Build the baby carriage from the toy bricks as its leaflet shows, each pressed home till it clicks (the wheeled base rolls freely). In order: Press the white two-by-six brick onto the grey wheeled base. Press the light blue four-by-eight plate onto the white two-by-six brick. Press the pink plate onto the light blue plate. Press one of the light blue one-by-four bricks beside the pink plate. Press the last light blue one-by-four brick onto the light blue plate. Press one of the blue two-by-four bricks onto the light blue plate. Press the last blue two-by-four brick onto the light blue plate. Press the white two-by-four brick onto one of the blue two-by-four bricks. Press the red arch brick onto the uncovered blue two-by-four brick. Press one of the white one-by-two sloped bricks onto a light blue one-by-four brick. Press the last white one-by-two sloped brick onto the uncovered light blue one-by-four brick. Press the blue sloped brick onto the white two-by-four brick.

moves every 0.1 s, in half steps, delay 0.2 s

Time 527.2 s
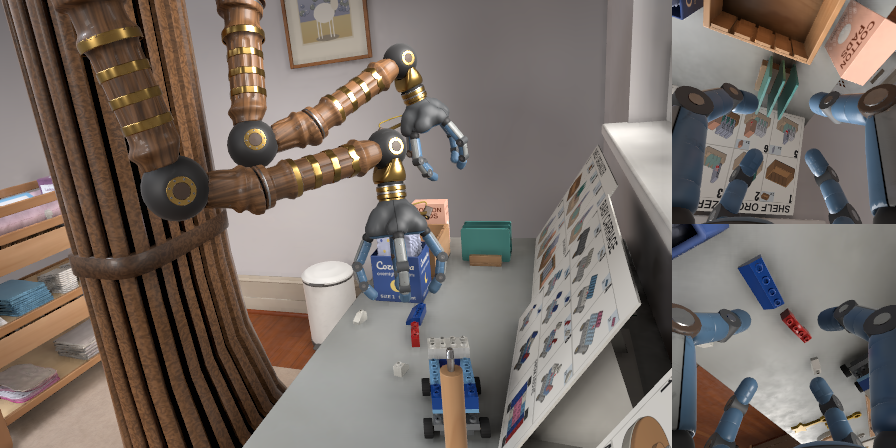C517 R519609482499597474498474403099t500440679i560500679m500559679r440500679e420537455 L560565567532595502434520573080t500550679i550500679m500450679r450500679e441531526

R496542500
R495542498
R495538498
R496530500
R496518500
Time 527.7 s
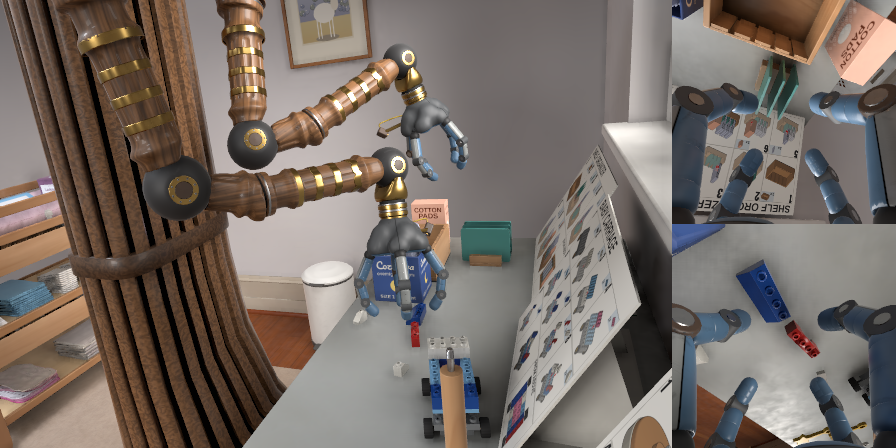C517 R519619482499597474498474403099t500440679i560500679m500559679r440500679e421536455 L560565567532595502434520573080t500550679i550500679m500450679r450500679e441531526

R497510499
R501506497
R506504495
R514504492
R521502488
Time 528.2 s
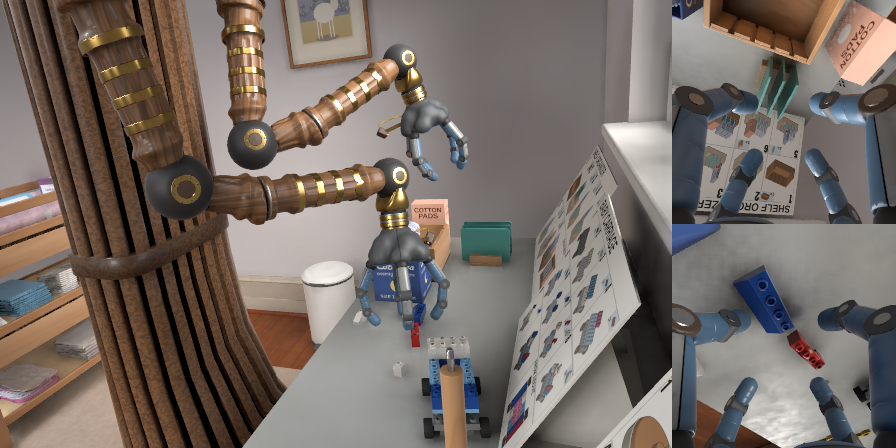C517 R520622482500597474498474403099t500440679i560500679m500559679r440500679e423536455 L560565567532595502434520573080t500550679i550500679m500450679r450500679e441531526

R525500487
R527502486
R526502489
R526502489
R517502490
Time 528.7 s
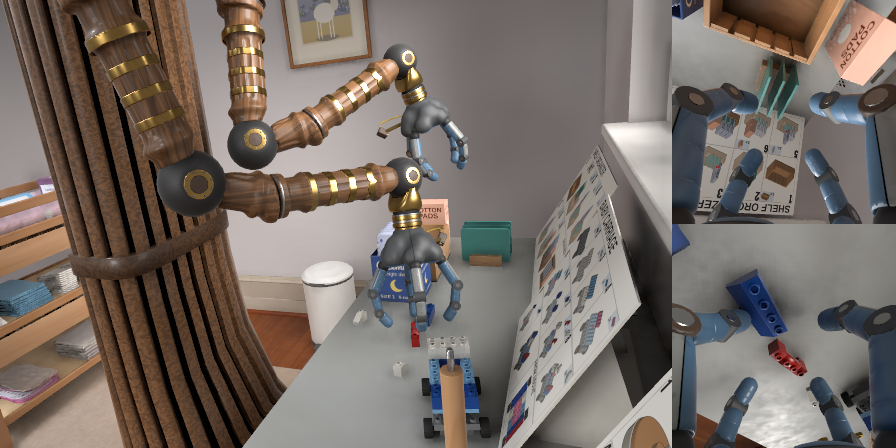C517 R527622479499597474498474403099t500440679i560500679m500559679r440500679e430534453 L560565567532595502434520573080t500550679i550500679m500450679r450500679e441531526

R510500493
R498496496
R493486499
R492468501
R494454501
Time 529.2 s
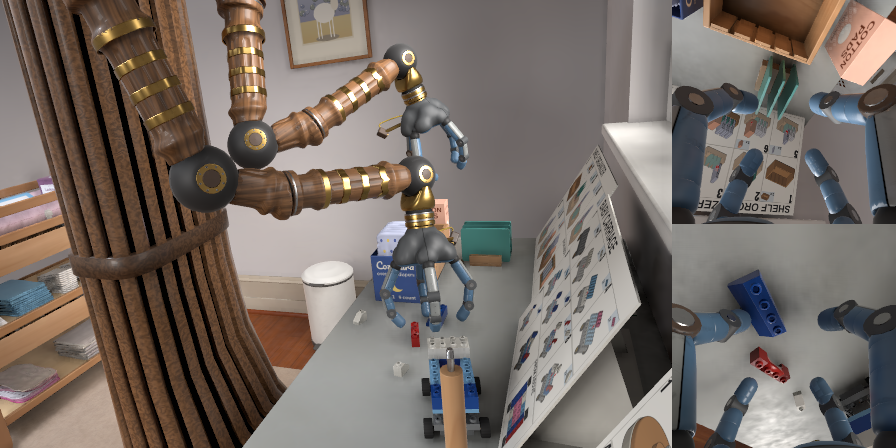C517 R531621477499597474498474403099t500440679i560500679m500559679r440500679e432534452 L560565567531595502434520573080t500550679i550500679m500450679r450500679e441531526

R496468500
hold
hold
hold
R486502493508502494500t500503500i497500500m500498500r503500500
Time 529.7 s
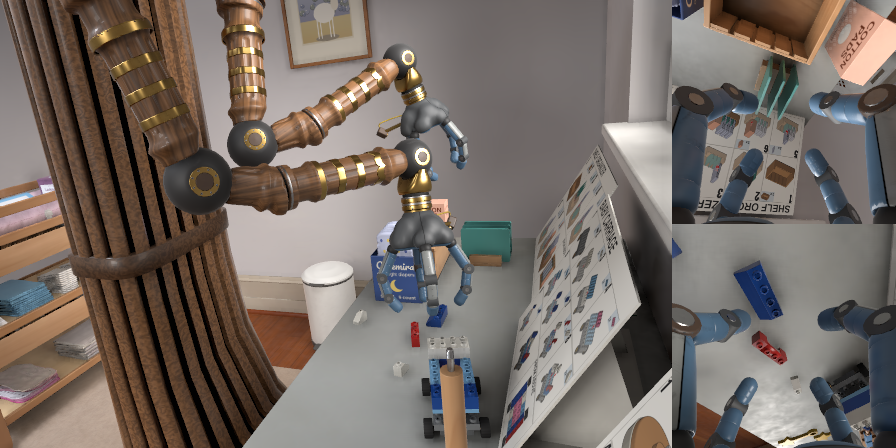C517 R531614478500597475498475403099t500440679i560500679m500559679r440500679e431534452 L560565567532595502434520573080t500550679i550500679m500450679r450500679e441531526

R474502485517504490500t500508500i491500500m500492500r508500500
R464508479528508490500t500504500i496500500m500497500r504500500
R461514476532512492500t500508498i488500497m500488497r512500497
R467522480525512502500t500502500i498500500m500498500r502500500
R479528487515508509500t500504501i496500501m500497501r504500501
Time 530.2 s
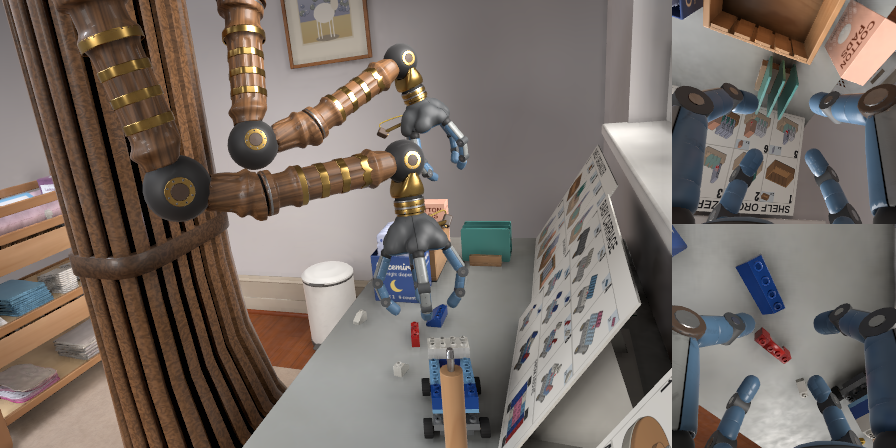C517 R526614475505599490492490401088t500446679i554500679m500554679r445500679e414538455 L560565567532595502434520573080t500550679i550500679m500450679r450500679e441531526

R490534493506504508500t500503501i498500501m500498501r502500501
R495536498t500510497i485500496m500486496r515500496
R494532501t500501500i498500500m500499500r502500500
R494526501m500502501
R494520501
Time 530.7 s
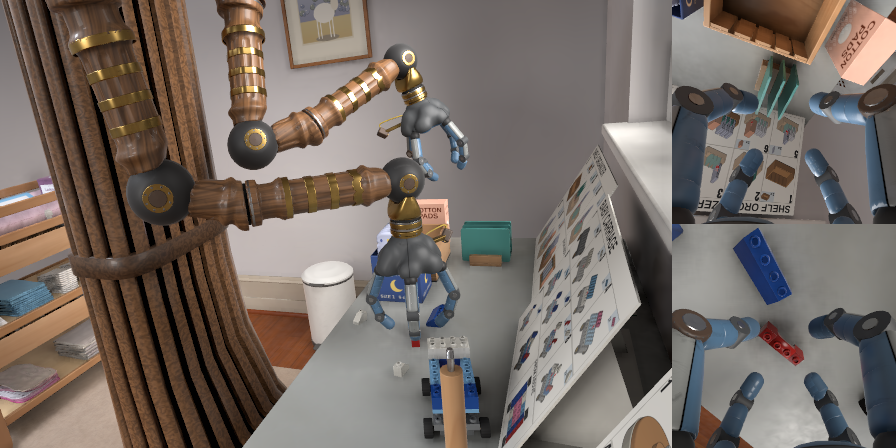C517 R522622472500600500487500401068t500456677i542500677m500543677r457500677e415537454 L560565567531595502434520573080t500550679i550500679m500450679r450500679e442531526

R496512502
hold
Ri501500500
hold
hold
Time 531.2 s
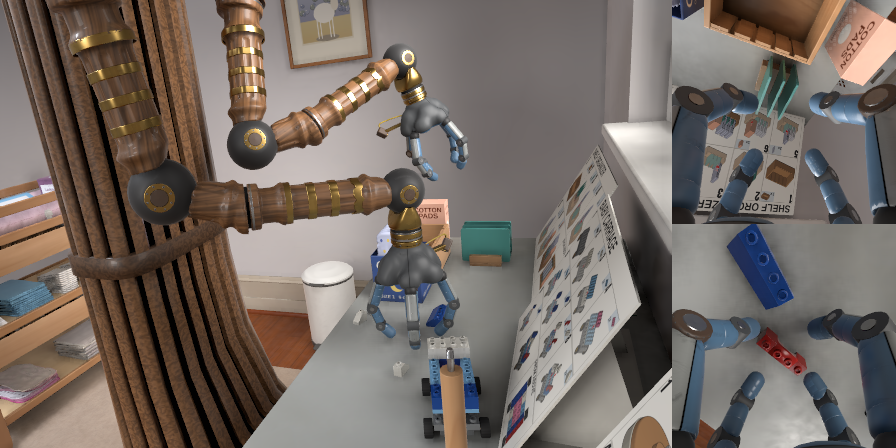C517 R522625472500600500487500401076t500452679i547500679m500547678r453500679e415537454 L560565567532595502434520573080t500550679i550500679m500450679r450500679e441531526

hold
hold
hold
R495502502
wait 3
Rt500505500i495500500m500496500r505500500
hold
Rt500505500i495500500m500496500r505500500
Rt500505500i495500500m500496500r505500500
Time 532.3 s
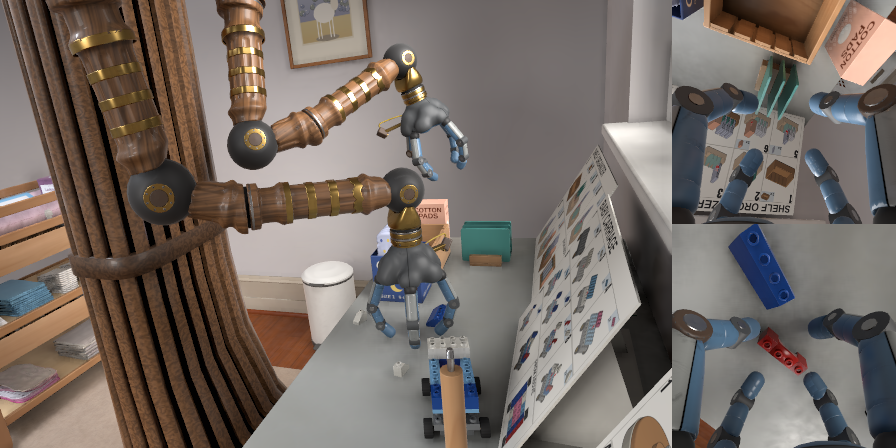C517 R522625473500600500487500401071t500455679i546500679m500546678r455500679e415537454 L560565567532595502434520573080t500550679i550500679m500450679r450500679e441531526

Rt500505500i495500500m500496500r505500500
Rt500505500i495500500m500496500r505500500
Rt500501500i495500500m500501500r505500500
Ri495500500r505500500
Ri495500500r505500500
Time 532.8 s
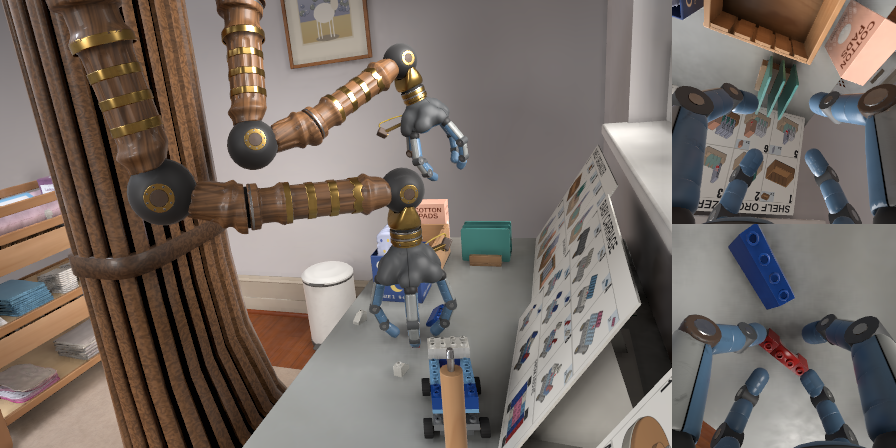C517 R522625473500600500487500401061t500461679i538500679m500542679r462500679e415537454 L560565567532595502434520573080t500550679i550500679m500450679r450500679e441531526

Ri495500500r505500500
Ri495500500r505500500
Ri495500500r505500500
Ri495500500r505500500
Ri494500500r505500500
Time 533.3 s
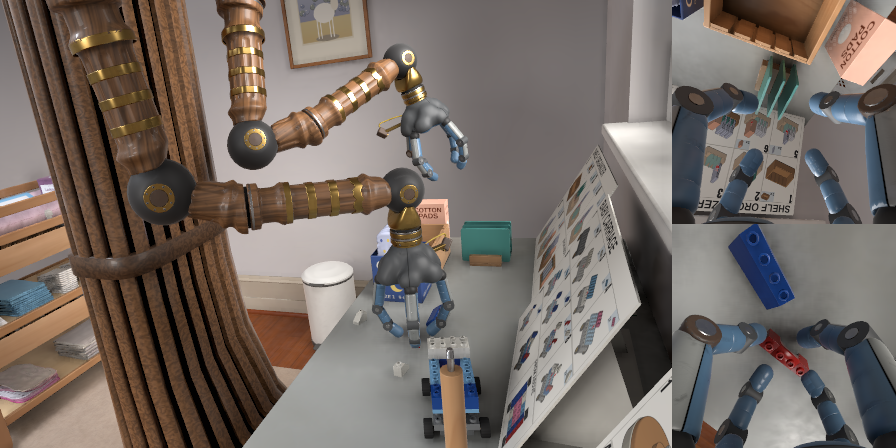C517 R522625473500600500487500401063t500461679i531500679m500543679r470500679e415537454 L560565567532595502434520573080t500550679i550500679m500450679r450500679e441531526

Ri494500500r505500500
Ri494500500r506500500
Ri494500500r506500500
Ri494500499r506500499
R497492499502498499500i494500499r506500499
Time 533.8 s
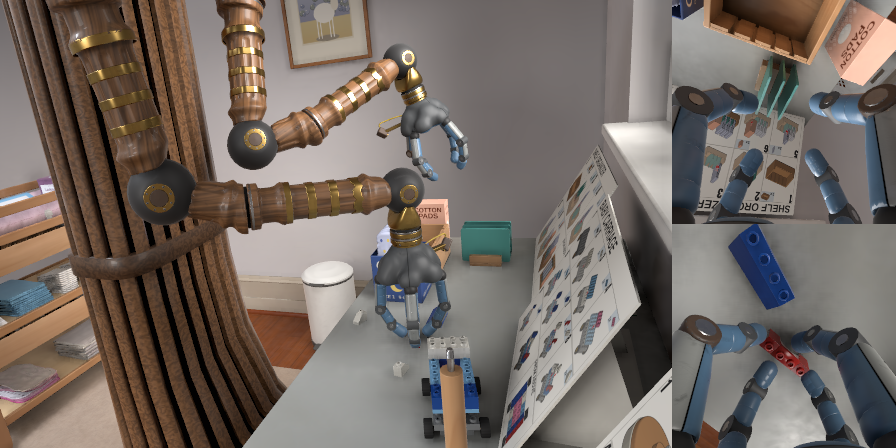C517 R522625473500600500487500401063t500461679i522500679m500543679r477500679e415537454 L560565567532595502434520573080t500550679i550500679m500450679r450500679e441531526

R496474495501494497500i494500500r506500500
R495456480499480494500i495500500
R495444460497464488500t500501499i499500499r501500499
R499434439497450484500t500512495i484500490m500484494r516500490
R500428426494442481500t500523490i470500478m500469486r530500478
